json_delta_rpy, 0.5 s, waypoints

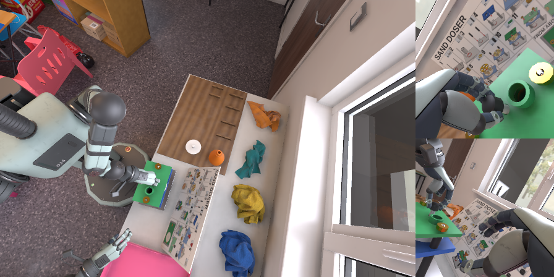R 481 -100 986, -14 64 -75, 49 71 51, 50, tips 13 8 105, 20 71 105, 5 71 105, -8 34 55. L 422 116 953, 0 5 -100, -87 -50 -2, 18, tips 14 -23 104, 20 -55 105, 6 -53 105, -8 -36 47. Base. Camera 625 131 1829, -14 33 -93, 79 60 10

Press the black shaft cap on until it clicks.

{"right": {"position": {"x": -0.4, "y": 0.3, "z": 0.2}, "grip": 0.62, "thumb": {"thumb_x": -0.4, "thumb_y": -0.5, "thumb_z": 0.0}, "index": {"index_x": 0.0, "index_y": 0.2, "index_z": 0.0}, "middle": {"middle_x": 0.0, "middle_y": 0.3, "middle_z": 0.0}, "ring": {"ring_x": 0.0, "ring_y": -0.2, "ring_z": -0.1}}, "left": {"position": {"x": -1.6, "y": -0.1, "z": -21.7}, "grip": 0.05, "thumb": {"thumb_x": 2.8, "thumb_y": -29.7, "thumb_z": -12.9}, "index": {"index_x": -2.4, "index_y": 14.6, "index_z": -5.0}, "middle": {"middle_x": -1.3, "middle_y": 16.4, "middle_z": -8.4}, "ring": {"ring_x": 0.0, "ring_y": 0.7, "ring_z": 0.7}}, "base": {"forward": 0.0, "left": -0.1, "turn_left": 0.0}}
